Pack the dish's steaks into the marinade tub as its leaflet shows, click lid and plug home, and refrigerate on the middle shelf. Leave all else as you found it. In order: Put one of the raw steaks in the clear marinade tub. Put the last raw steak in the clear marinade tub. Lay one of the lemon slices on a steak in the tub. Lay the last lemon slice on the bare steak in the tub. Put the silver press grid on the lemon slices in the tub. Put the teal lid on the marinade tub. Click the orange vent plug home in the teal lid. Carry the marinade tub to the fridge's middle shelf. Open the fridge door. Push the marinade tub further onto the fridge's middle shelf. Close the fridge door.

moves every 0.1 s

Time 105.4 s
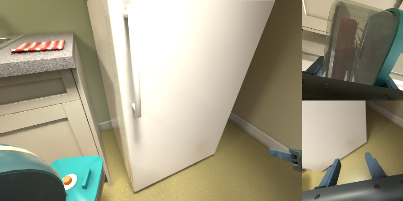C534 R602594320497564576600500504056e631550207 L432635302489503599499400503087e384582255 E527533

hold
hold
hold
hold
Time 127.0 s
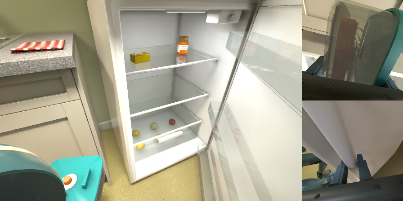C534 R612545275440556558569499572022e625544175 L432635302489503599499400503087e384581255 E527533

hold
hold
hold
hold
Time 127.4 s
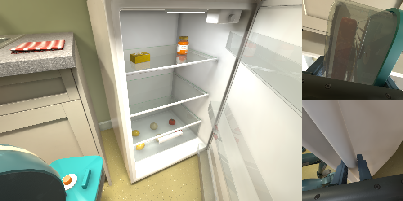C534 R612545275440556558569499572022e625544175 L432635302489503599499400503087e384581255 E527533

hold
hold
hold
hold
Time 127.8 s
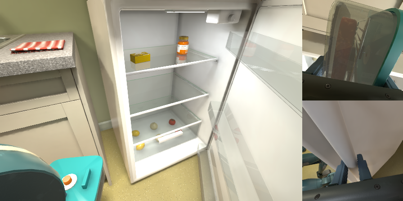C534 R612545275440556558569499572022e625544175 L432635302489503599499400503087e384581255 E527533

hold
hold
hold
L502492502504502501500
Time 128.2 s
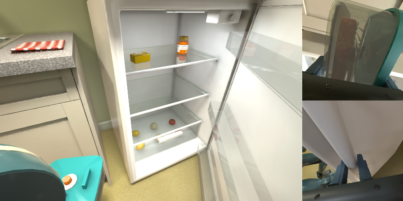C534 R612545275440556558569499572022e625544175 L432635302489503599499400503087e384581255 E527533

L505488505504505501500
L508483509505509500500
L511479513505513500500
L513475515506515500500
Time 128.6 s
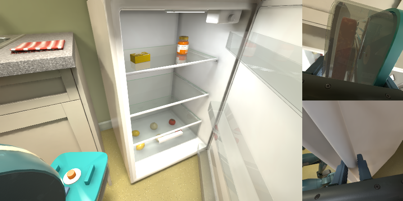C534 R612545275440556558569499572022e625544175 L435631306503503600499400503087e381576262 E527533

L515472516506516500500
L517472517505516500500
L521473518505517499500
L527474519506516499500
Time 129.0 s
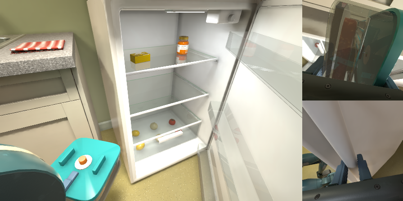C534 R611545275440556558569499572022e625544175 L442621313528501596499400501087e379565277 E527533

L534475521506516499500
L539478523505514499500
L543482523504512499500
L545484522504510498500
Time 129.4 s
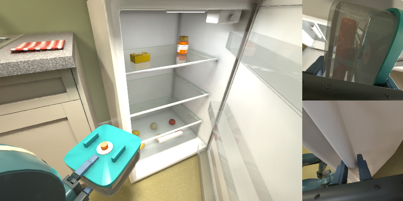C534 R611545275440556558569499572022e625544175 L459614323548500588500400500087e381560286 E527533

L545486522504508498500
L544488523505505498500
L543488524504503497500
L542489527504501497500
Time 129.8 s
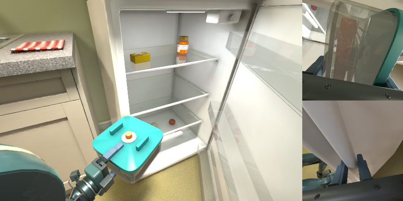C534 R611545275440556558569499572022e625544175 L477611333556500583500400500087e383571283 E527533

L541489529
L539490530504497497500
L539491531504495497500e535549502
L539491532504495497500
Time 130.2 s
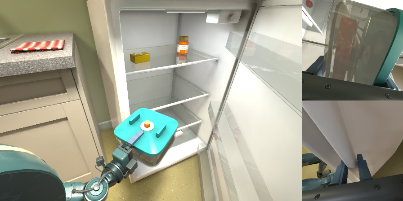C534 R611545275441556558569499572022e625544175 L494609346553500585501400500087e394591282 E527533

L539490532504495497500
L537491533504493498500
L535491535504492498500
L530490540504490498500
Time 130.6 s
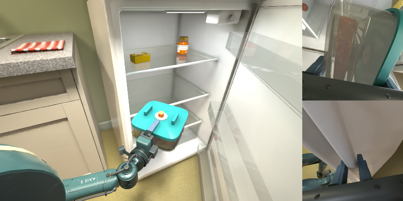C534 R611546275441556558569499572022e625544175 L509609361543500590501400499087e413606287 E527533

L524491543504488498500e551518518
L515492544504485498500e549513517
L508493543504484498500
L503493543504484498500
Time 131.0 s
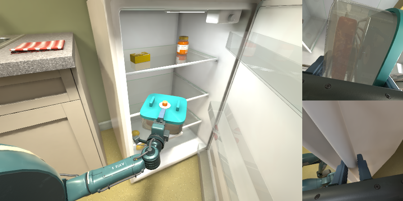C534 R611545275441556558569499572022e625544175 L514608380522500598501400499087e434611294 E527533

L500494541504485498500
L497495538504487499500
L496495534504490499500
L495495531504493499500
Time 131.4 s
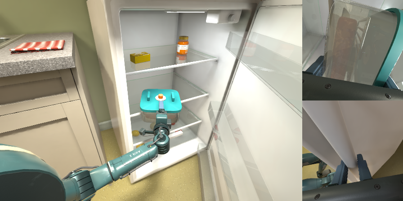C534 R611545275441556558569499572022e625544175 L512610397502500600500400500087e448611300 E527533

L494495529504494500500
L493496527504495500500
L494496525504496500500
L496495519504498500500
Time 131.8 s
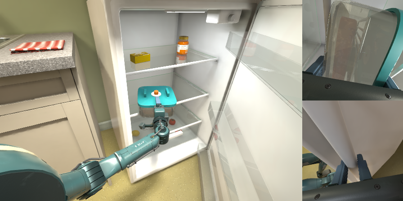C534 R611545275441556558569499572022e625544175 L508612409493500600501400500087e455607305 E527533

L499493512504499500500
hold
L503492500
L502493499
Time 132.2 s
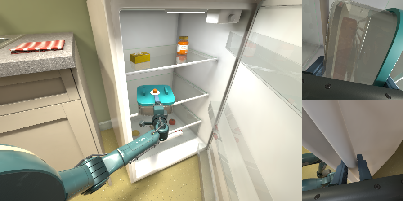C534 R611545275441556558569499572022e625544175 L507612412492500600500400500087e456605307 E527533

hold
hold
hold
hold
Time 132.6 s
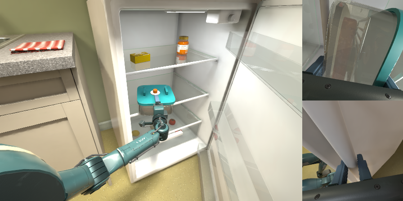C534 R611545275441556558569499572022e625544175 L507612413492500600500400500087e456605307 E527533

hold
hold
hold
hold
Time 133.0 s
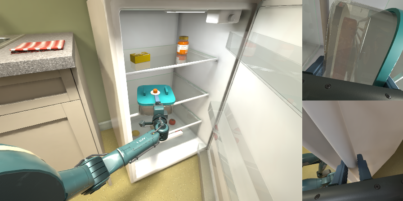C534 R611545275441556558569499572022e625544175 L507612412492500600500400500087e456605307 E527533

hold
hold
hold
hold
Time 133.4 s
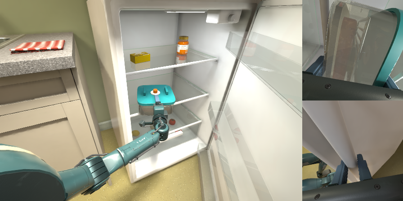C534 R611545275441556558569499572022e625544175 L507612412492500600500400500087e456605307 E527533

hold
hold
hold
hold
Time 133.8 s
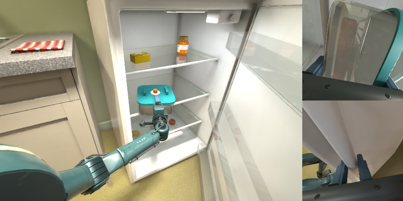C534 R611545275441556558569499572022e625544175 L507612412492500600500400500087e456605307 E527533

hold
L500494499
L500496499
L499498499
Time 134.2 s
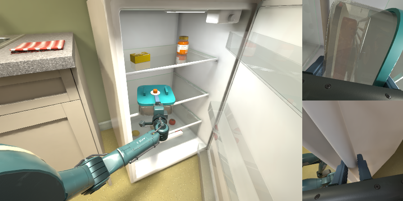C534 R611545275441556558569499572022e625544175 L507612412492499600500400499087e456605307 E527533

L499499500503500500500
L499499500
L499498499
L500498499
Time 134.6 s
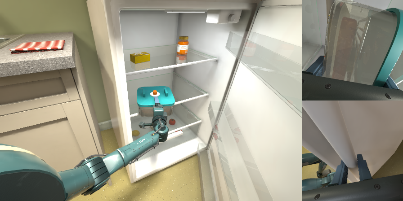C534 R611545275441556558569499572022e625544175 L507614413492500600500400500087e457606306 E527533

L500499499503500501500
L500499499
L499498499
L499499499
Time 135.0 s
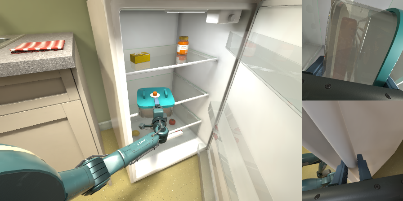C534 R611545275441556558569499572022e625544175 L507616413492500600500400500087e457606306 E527533

L500501499502500501500
L500503499501499500500
L499505499
L499507499499500500500
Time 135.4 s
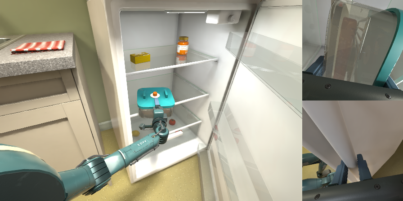C534 R611546275441556558569499572022e625544175 L507616413492498600500400498087e458606307 E527533

L499509499
R500500500500500500500 L500500500499500500500
hold
L500500499500500500500
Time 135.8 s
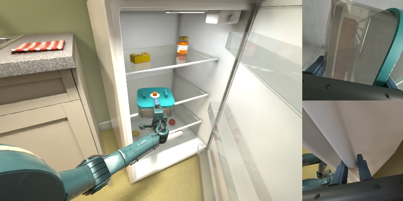C534 R611545275441556558569499572022e625544176 L507616413492500600500400500087e457606307 E527533

hold
hold
hold
hold
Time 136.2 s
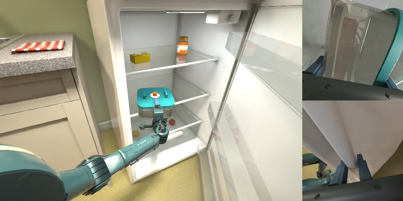C534 R611545275441556558569499572022e625544176 L507616413492499600500400499087e457606307 E527533

hold
hold
hold
hold
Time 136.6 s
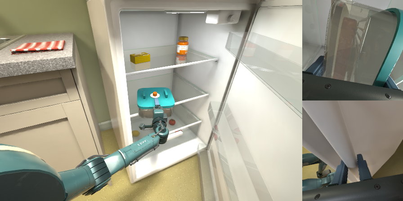C534 R611546275441556558569499572022e625544176 L507616413492499600500400499087e457606307 E527533

hold
hold
L500500499499500500513
L500501499
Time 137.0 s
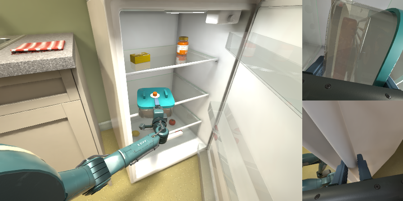C534 R611546275441556558569499572022e625544176 L507616413492499600500400499091e457606307 E527533

hold
hold
hold
hold
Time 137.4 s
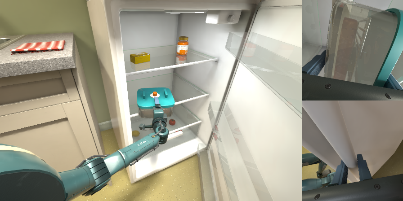C534 R611546275441556558569499572022e625544176 L507617413492500600500400500100e457606307 E527533

L501500495
L501500489
L502500480
L502499473
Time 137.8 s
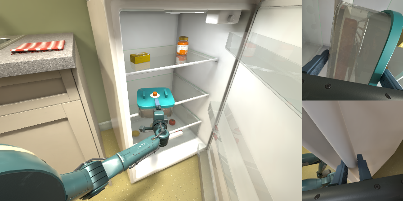C534 R611546275441556558569499572022e625544176 L508617408492500600500400500100e455608304 E527533

L502499472
L502499476
L502499482
L502499489
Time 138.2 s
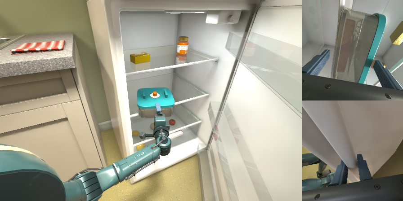C534 R611546275441556558569499572022e625544176 L508616398492500600500400500100e452612298 E527533

L505495495
L509490499
L514485502
L515483503
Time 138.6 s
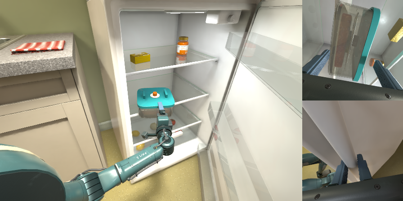C534 R611546275441556558569499572022e625544176 L512612397492500600500400500100e455612299 E527533

L511487505
L504493509
L499498513
L497500516
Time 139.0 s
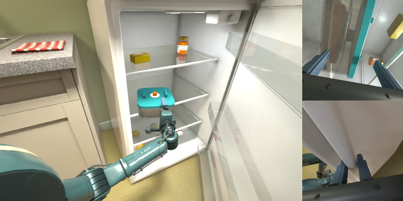C534 R611546275441556558569499572022e625544176 L515609400492500600500400500100e458610301 E527533

L494500521
L493500525
L492500527
L492500527
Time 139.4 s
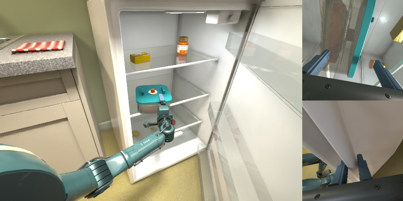C534 R611546275441556558569499572022e625544176 L512609410492500600500400500100e459606306 E527533

L491500527
L492500526
L492500526
L493500525
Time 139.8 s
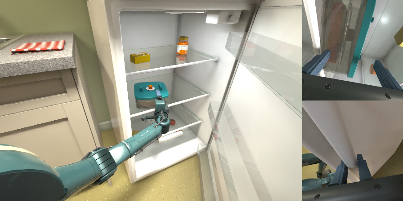C534 R611546275441556558569499572022e625544176 L509609422492500600500400500100e462601312 E527533

L494501519
L497501513
L499500507
hold
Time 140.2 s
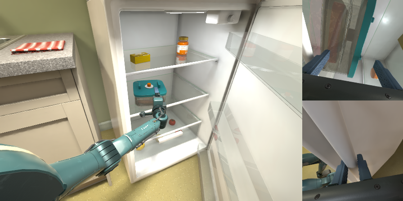C534 R611546275441556558569499572022e625544176 L507609428492500600500400500100e465597315 E527533

L500500500
hold
L500500499
L501500494
